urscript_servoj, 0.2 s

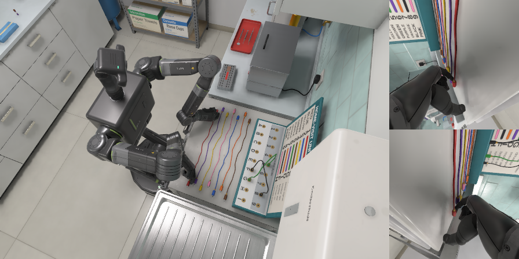R joints 105 1 -137 121 -115 104 -77, 357 -178 14, -2 -82 -57, 100 1 -5, 48, tips 15 4 124, 15 90 125, 7 44 74, -10 40 66, -21 40 59. L joints 107 13 -144 129 54 -102 102, 360 254 14, -3 82 -58, -100 1 5, 48, tips 15 -4 124, 15 -90 125, 6 -44 74, -10 -40 66, -22 -39 59. Torso joints 281. Base. Camera 589 -397 1222, -21 38 -90, 93 36 -7
servoj([1.8398, 0.0108, -2.3961, 2.1162, -2.0050, 1.8128, -1.3459]) # right
rq_move(127) # right
set_thumb([0.015, 0.004, 0.124]) # right
set_index([0.015, 0.090, 0.125]) # right
set_middle([0.007, 0.044, 0.074]) # right
set_ring([-0.010, 0.040, 0.066]) # right
set_little([-0.021, 0.040, 0.059]) # right
servoj([1.8726, 0.2299, -2.5099, 2.2432, 0.9504, -1.7841, 1.7738]) # left
rq_move(127) # left
set_thumb([0.015, -0.004, 0.124]) # left
set_index([0.015, -0.090, 0.125]) # left
set_middle([0.006, -0.044, 0.074]) # left
set_ring([-0.010, -0.040, 0.066]) # left
set_little([-0.022, -0.039, 0.059]) # left
set_torso([0.281])
set_base([0.000, 0.000, 0.0000])

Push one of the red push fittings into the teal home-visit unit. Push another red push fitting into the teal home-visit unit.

servoj([1.8330, 0.0031, -2.3899, 2.1468, -1.9917, 1.8340, -1.3100]) # right
set_ring([-0.010, 0.040, 0.065]) # right
servoj([1.8633, 0.2281, -2.5084, 2.2704, 0.9527, -1.8058, 1.8022]) # left
set_ring([-0.010, -0.040, 0.065]) # left
set_little([-0.021, -0.039, 0.059]) # left
set_base([0.000, 0.000, -0.0001])
